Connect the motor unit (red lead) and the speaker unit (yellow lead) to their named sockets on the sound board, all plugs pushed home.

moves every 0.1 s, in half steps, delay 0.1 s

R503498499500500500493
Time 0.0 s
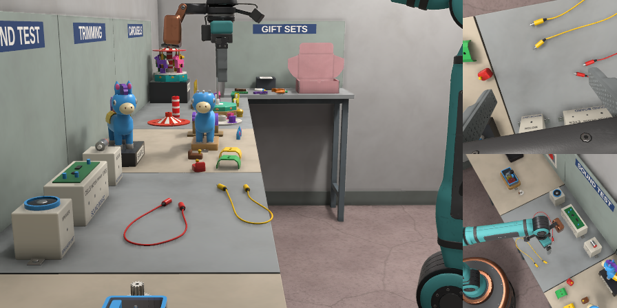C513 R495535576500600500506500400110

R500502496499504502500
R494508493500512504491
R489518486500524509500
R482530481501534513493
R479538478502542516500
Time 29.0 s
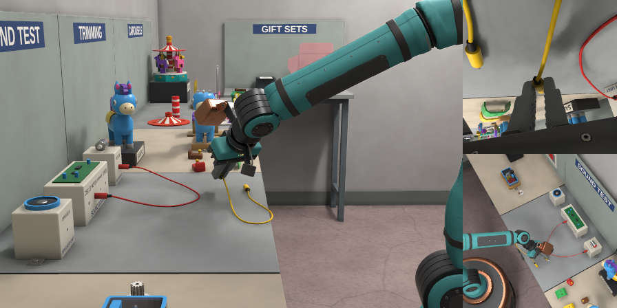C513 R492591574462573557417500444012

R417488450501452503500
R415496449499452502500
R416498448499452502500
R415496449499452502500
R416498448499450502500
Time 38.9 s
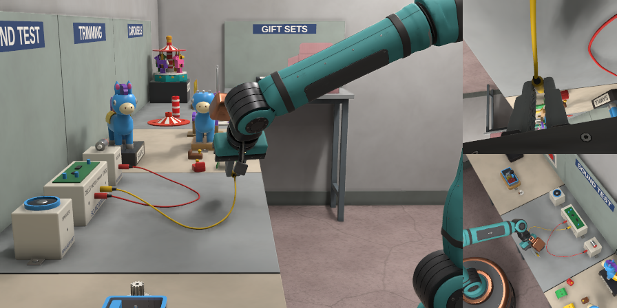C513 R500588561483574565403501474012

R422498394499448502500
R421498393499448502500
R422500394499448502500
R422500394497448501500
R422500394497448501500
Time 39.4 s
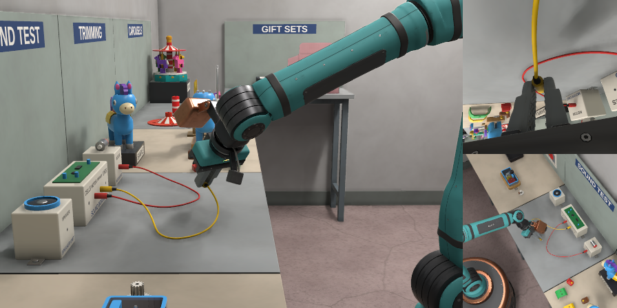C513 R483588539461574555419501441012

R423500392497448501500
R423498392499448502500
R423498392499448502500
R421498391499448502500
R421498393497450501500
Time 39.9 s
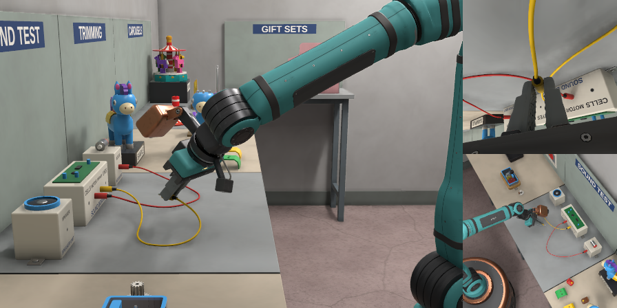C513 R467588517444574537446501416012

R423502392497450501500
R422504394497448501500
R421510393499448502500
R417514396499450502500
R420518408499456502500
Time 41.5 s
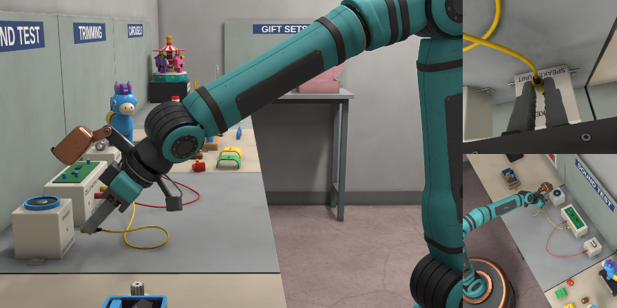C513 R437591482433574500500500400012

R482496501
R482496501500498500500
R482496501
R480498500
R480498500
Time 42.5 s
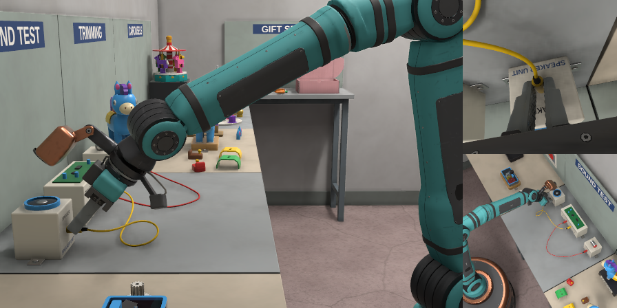C513 R431591482435576500500501400012

hold
R494498499
R503498499
R506498501
R506498501
hold
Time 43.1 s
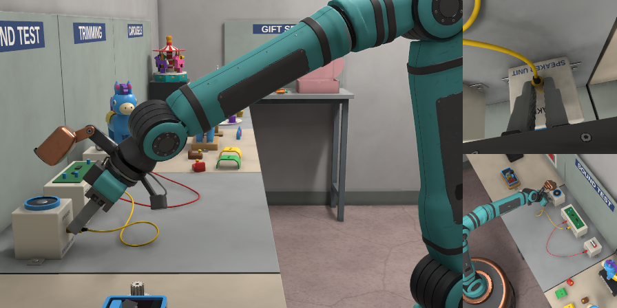C513 R431592482434575500500500400012

hold
hold
R506496501500500500512
hold
R504496500
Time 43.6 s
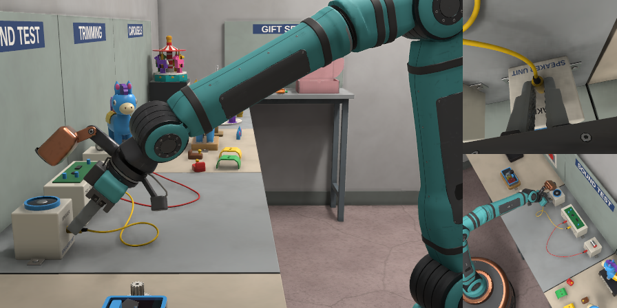C513 R432592482433574500500500400022

hold
R506492501
R519480502
R540458503
R563436501
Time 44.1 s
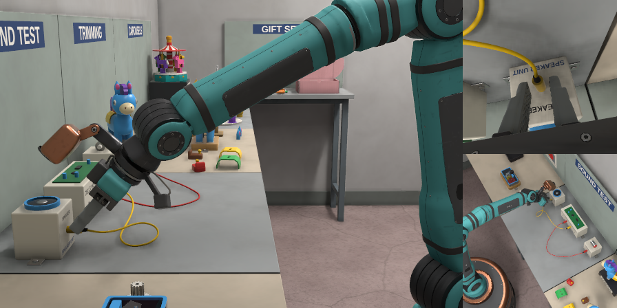C513 R433590482433574500500500400024

R576422501500500500521
R581420501
R569430502500500500540
R552448501498500499540
R532468501
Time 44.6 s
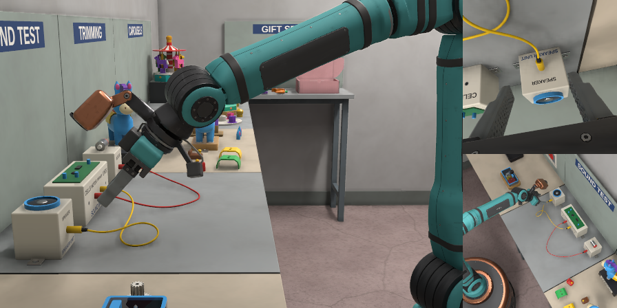C513 R448575482433574500500500400077

R517484501
R506492501
hold
hold
hold
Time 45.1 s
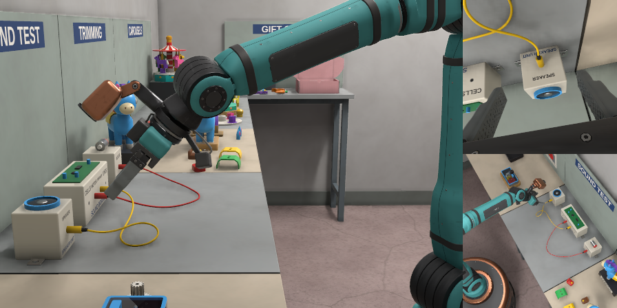C513 R451573482433575499500500400085

hold
hold
hold
hold
hold
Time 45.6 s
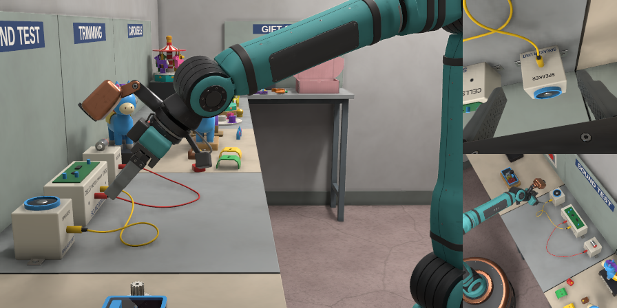C513 R451573482433575499500500400085

done
